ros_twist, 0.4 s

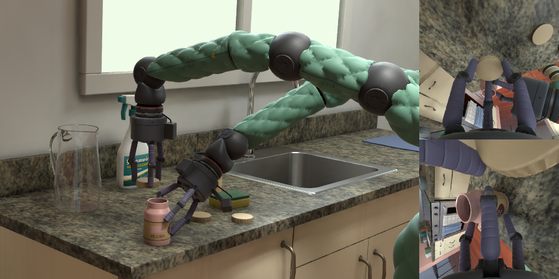R 574 438 50, 14 75 -65, 79 -47 -38, 68. L 666 403 123, -1 0 -100, -3 -100 0, 51. Camera -488 1496 511, 65 -74 -18, -74 -67 5

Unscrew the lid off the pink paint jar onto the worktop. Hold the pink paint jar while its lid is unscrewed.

right_twist: {linear: {x: 0.000, y: -0.001, z: 0.000}, angular: {x: 0.00, y: 0.00, z: 0.00}}
right_gripper: {position: 0.058}
left_twist: {linear: {x: 0.023, y: -0.013, z: -0.185}, angular: {x: 0.00, y: 0.00, z: 0.01}}
left_gripper: {position: 0.041}
